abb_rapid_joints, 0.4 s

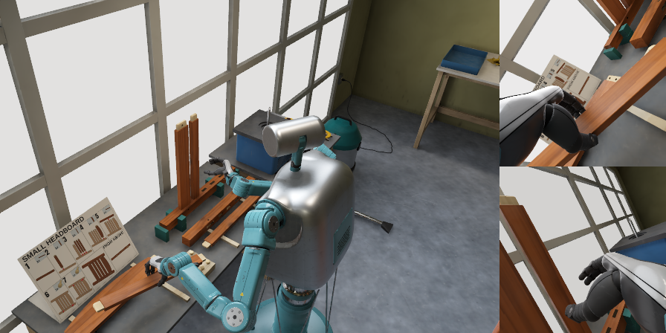R joints 37 15 -56 115 -53 -93 136, 563 -113 300, 94 21 -26, 26 -94 20, 52, tips 15 13 124, 21 81 126, 4 81 125. L joints -18 48 21 125 42 -54 -3, 421 420 146, 18 17 -97, -96 26 -13, 39, tips 15 -20 124, 20 -73 125, 4 -74 125. Torso joints 242. Base. Camera -385 1175 1474, 40 -70 -59, -84 -53 6
T_ROB_R: MoveAbsJ [36.7,14.5,-55.8,115.3,-52.6,-92.8,136.4], vmax, fine, tool0;
T_ROB_R: g_MoveTo 52.5;
T_ROB_R: Set_thumb [15.1,13.2,124.4];
T_ROB_R: Set_index [21.1,80.6,125.6];
T_ROB_R: Set_middle [3.8,80.7,125.1];
T_ROB_L: MoveAbsJ [-18.4,47.6,21.4,125.2,42.2,-54.4,-3.0], vmax, fine, tool0;
T_ROB_L: g_MoveTo 38.5;
T_ROB_L: Set_thumb [14.9,-20.1,124.4];
T_ROB_L: Set_index [20.2,-73.5,125.2];
T_ROB_L: Set_middle [3.7,-73.8,125.3];
Set_torso [242.1];
Set_base [0.0,0.0,0.0];

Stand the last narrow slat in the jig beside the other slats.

T_ROB_R: MoveAbsJ [33.7,24.0,-56.4,123.8,-41.6,-88.9,124.7], vmax, fine, tool0;
T_ROB_R: g_MoveTo 52.3;
T_ROB_R: Set_thumb [15.0,13.3,124.4];
T_ROB_R: Set_index [21.1,81.2,125.6];
T_ROB_R: Set_middle [3.8,81.3,125.1];
T_ROB_L: MoveAbsJ [-1.6,46.6,1.9,133.7,25.2,-61.6,0.2], vmax, fine, tool0;
T_ROB_L: g_MoveTo 23.7;
T_ROB_L: Set_thumb [17.7,-57.1,111.4];
T_ROB_L: Set_index [20.0,-48.6,117.3];
T_ROB_L: Set_middle [4.1,-59.1,120.2];
Set_base [0.1,0.0,0.0];
